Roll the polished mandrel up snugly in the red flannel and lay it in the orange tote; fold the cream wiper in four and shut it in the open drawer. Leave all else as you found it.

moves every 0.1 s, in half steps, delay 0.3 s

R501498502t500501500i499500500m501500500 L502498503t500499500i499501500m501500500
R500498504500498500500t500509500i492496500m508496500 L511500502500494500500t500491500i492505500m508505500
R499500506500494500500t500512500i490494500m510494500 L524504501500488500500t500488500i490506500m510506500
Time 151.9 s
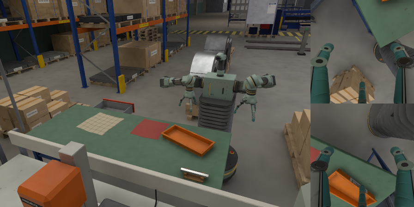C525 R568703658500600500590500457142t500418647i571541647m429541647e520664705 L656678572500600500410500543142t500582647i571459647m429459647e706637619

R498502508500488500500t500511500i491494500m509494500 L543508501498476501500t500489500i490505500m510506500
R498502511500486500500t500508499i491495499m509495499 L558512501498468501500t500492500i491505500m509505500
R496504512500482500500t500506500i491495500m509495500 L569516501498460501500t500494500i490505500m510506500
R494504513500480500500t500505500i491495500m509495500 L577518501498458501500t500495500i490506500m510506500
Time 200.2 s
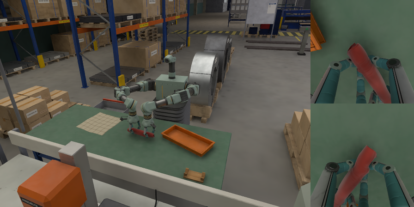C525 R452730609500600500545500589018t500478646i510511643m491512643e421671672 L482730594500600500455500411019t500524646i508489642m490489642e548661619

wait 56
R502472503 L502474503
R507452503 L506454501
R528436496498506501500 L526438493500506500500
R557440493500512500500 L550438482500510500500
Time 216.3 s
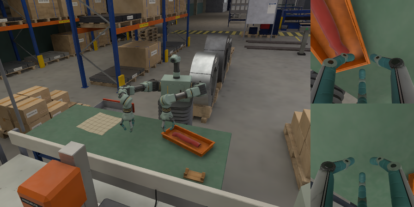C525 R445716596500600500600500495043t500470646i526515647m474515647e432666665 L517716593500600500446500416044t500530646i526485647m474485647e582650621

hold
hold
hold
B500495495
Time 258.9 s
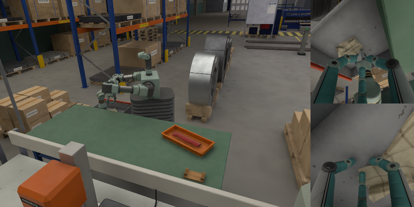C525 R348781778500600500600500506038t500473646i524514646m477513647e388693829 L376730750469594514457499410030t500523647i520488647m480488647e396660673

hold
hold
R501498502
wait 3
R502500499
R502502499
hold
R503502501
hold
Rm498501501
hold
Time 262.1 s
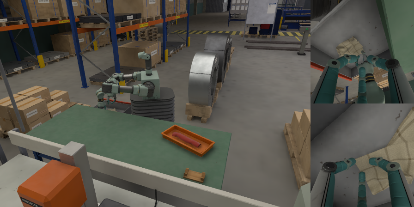C525 R348775777500600500600500506038t500473646i524514646m476513647e387689829 L376730750468594514457499410030t500523647i520488647m480488647e396660673

R502512499 L503498498499508498500t500504500i503498500m497498500
R500526500 L503496498496516498500i504498500
R500534500 L504496495493528497500
R499528498t500504500i497498500m504498500 L504496495491536496500
R502516499i496498500 L505496492490542495500
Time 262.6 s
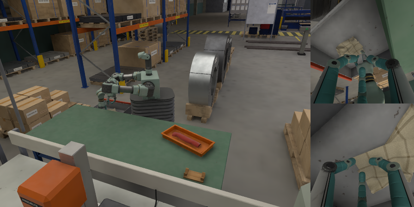C525 R348776776500600500600500506038t500473646i524514646m476513646e387691829 L376730749470594514454499411033t500525647i521488647m479488647e397660672

Rt500505500i496498500m504498500 L505496492490542495500
Rt500505500i496498500m504498500 L503496493490544495500
Ri496498500m504498500 L504496495490544495500
Rt500505500 L504496495488544496500
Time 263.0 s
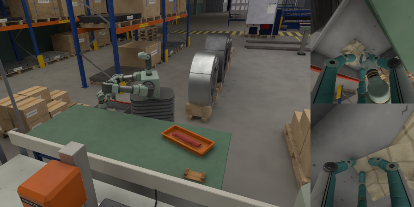C525 R348781776500600500600500506032t500476646i521512646m479512646e387693828 L377729749476596515436496424038t500527647i524486647m477486647e397659671

Rt500505500i497498500m503498500 L506496494488544496500
Ri497498501m503498501 L506496494490546495500
Rt500505500m503498501 L506496494489546493500
Rt500505500i497498501m503498501 L504496495489544493500
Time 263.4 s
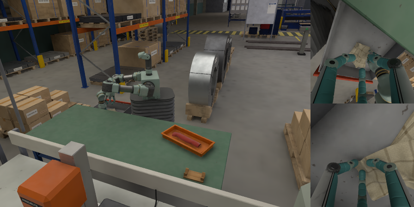C525 R348781776500600500600500506021t500482646i517510646m484509646e387694828 L378729748483597514417493444038t500527647i524486647m477486647e398657671

Rt500505500i496498500m504498500 L504496495488544496500
Rt500505500i496498500m504498500 L504496495490544495500
Rt500505500i496498500m504498500 L506496494490544495500
Rt500505500i496498500m504498500 L506496494490544495500
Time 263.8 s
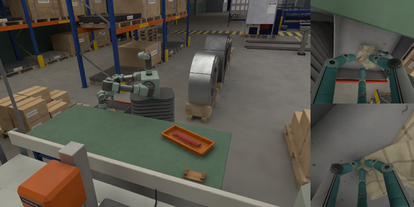C525 R348781776500600500600500506012t500487647i513507646m487507646e387693828 L379729746490599511405494470038t500527647i524486647m477486647e398655673

Rt500506500i496497500m504498500 L506496494488546496500
Rt500506499i495497500m505497500 L505496497488546496500
Rt500502498i499499499 L503498498490544495500
Rt500509495i491494495m509494495 L502500499492544495500
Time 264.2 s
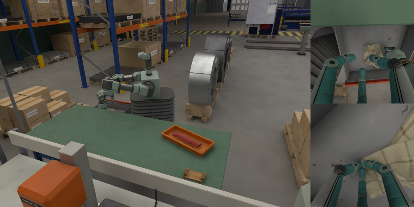C525 R348781776500600500600500506005t500491648i510506647m490506647e387693828 L379729745496600507400496498038t500527647i524486647m477486647e398653676

Rt500520489i478487485m521487485 L499502498494546499500
Rt500529482i468481474m530482473 L497502499497546499500
Rt500530480i467480471m532481470 L497504502500546500500
R503498501m532480471 L498504504500546500500
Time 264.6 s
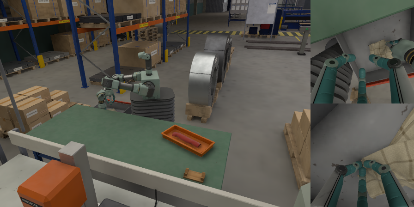C525 R348781776500600500600500506004t500492648i510506647m492505648e387693828 L380729745500600501404500526038t500527647i524486647m477486647e397651679

R506488501 L496506505500546500500
R518472505 L495506503500546500500
R528458511 L495506503500546500500
R540448515 L497504502500546500500
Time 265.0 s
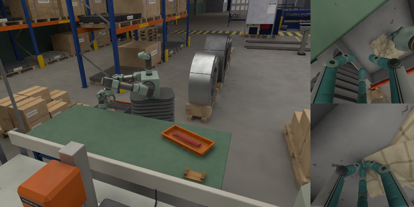C525 R348781776500600500600500506002t500494647i509507647m493506647e387693828 L379730745500600500415500553038t500527647i524486647m477486647e397651681

R548448517 L498504504501546502500
R559454522500496500500 L498504504501546502500
R568462526500492500500 L495506503500546500500
R575470529500490500500 L495506503500546500500
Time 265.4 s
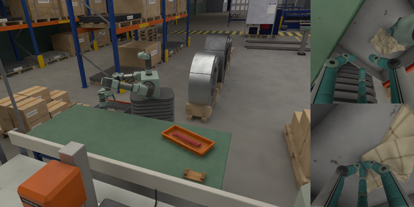C525 R353774778500600500600500506001t500495647i509507647m493505647e389687834 L378731746501600500434501575038t500527647i524486647m477486647e397652682

R577476532502490499500 L493508504500546500500
R580480533502490499500 L489518512500546500500
R577480532502490499500 L479534523500546500500
R569482527499490498500 L468556539500546500500
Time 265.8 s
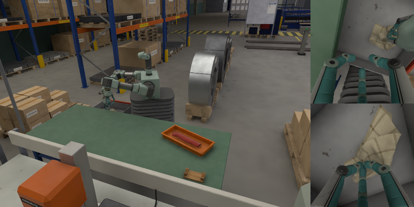C525 R364767783499600500599501511001t500495647i509507647m493505647e392683844 L376733747500600500459500591038t500527647i524486647m477486647e396652683

R556484521499492498500 L458572553501546502500
R535488514 L450584560501546502500
L447586562501546502500
L451582557501542502500
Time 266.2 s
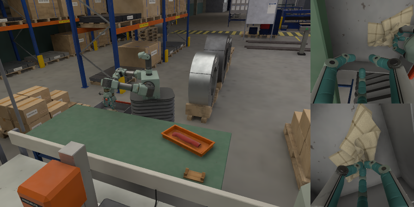C525 R378764789500600500599501517001t500495647i509507647m493505647e397681853 L372740752501600500487500599038t500527647i524486647m477486647e394659692

R503498498 L457572551501538502500
L465558541501530502500
L474544533501524502500
L486524519501514502500
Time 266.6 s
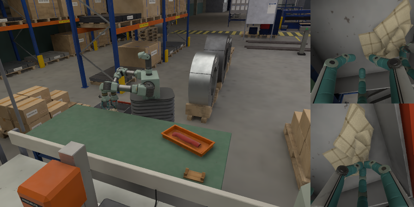C525 R380764790500600500598500518001t500495647i509507647m493505647e398680854 L362756763501600500514500599038t500527647i524486647m477486647e392673706

hold
hold
L503498498
hold
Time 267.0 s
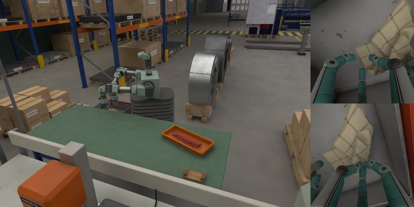C525 R381764790500600500598500518001t500495647i509507647m493505647e398680854 L357764769501600500528500596038t500527647i524486647m477486647e393679713

L503500501
L503516501
L503536501
L504552502
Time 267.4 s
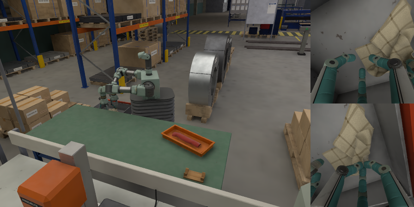C525 R381764790500600500598500518001t500495647i509507647m493505647e398680854 L357764769500600500528500596038t500527647i524486647m477486647e393679713

L502558503
L501556502
L502548499
L502538499
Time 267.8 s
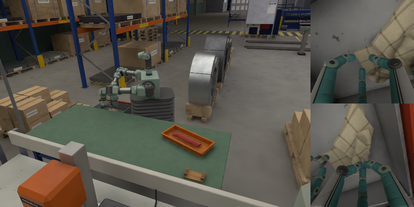C525 R380764790500600500598500518001t500495647i509507647m493505647e398680854 L357772770500600500528500596038t500527647i524486647m477486647e393685716

L504530500
L503516498
L503506498
Lt500496500i496502500m504502500
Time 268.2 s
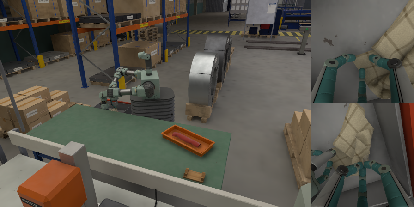C525 R381764790500600500598500518001t500495647i509507647m493505647e398680854 L357780770500600500528500596038t500527647i524486647m477486647e394692718

Lt500495500i495503500m504503500
Lt500495500
Lt500495500i495503499m504502500
L502500496t500496500i495503499m504502500
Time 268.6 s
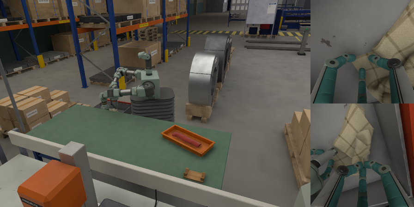C525 R381764790500600500598500518001t500495647i509507647m493505647e398680854 L357781770500600500528500596032t500524646i521488647m480488646e395692718

Lt500496501i495503500
Lt500496500m503502500
Lt500496500i496502500m503502500
Lt500495500i496503500m503502500
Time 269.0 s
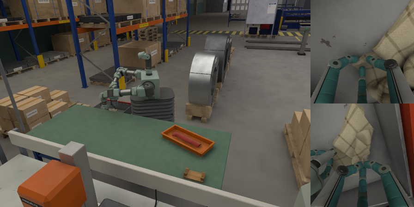C525 R381764790500600500598500518001t500495647i509507647m493505647e398680854 L357781770500600500528500596020t500518646i516491646m484490646e395692718

Li496503500m503502501
Lt500496501i496502500m503502501
Lt500496501i495502500m503502501
Lt500495500i495503500m504503500
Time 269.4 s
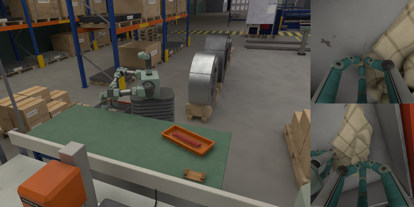C525 R381764790500600500598500518001t500495647i509507647m493505647e398680854 L357781770500600500528500596011t500512646i512494647m487492646e395692718

Lt500494500i494503500m505503500
Lt500499499i493504499m502501499
Lt500492496i490506494m509506495
Lt500481489i477514483m522513485
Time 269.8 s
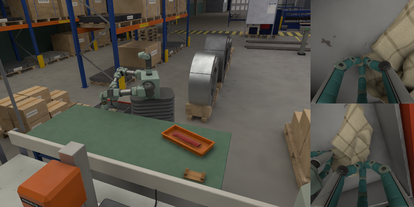C525 R381764790500600500598500518001t500495647i509507647m493505647e398680854 L357781770500600500528500596007t500510648i510494649m489493648e395692718

Lt500471482i468519472m533518475
Lt500471481i466520469m534519472
hold
hold
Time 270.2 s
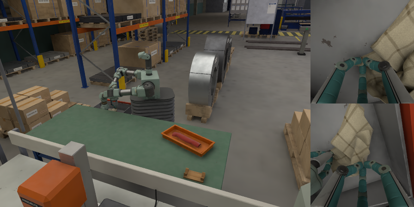C525 R381764790500600500598500518001t500495647i509507647m493505647e398680854 L357781770500600500528500596004t500508647i508494648m490495647e395692718

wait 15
L503500498
L503496498
L503490498
L504476495
L502464496
L501454494
L502454496
L502466496
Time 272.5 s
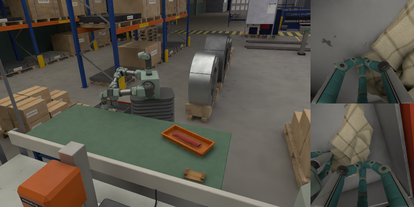C525 R380764790500600500598500518001t500495647i509507647m493505647e398680854 L357779770500600500528500596003t500508647i508494648m490495646e394690717

L503482498
hold
hold
hold
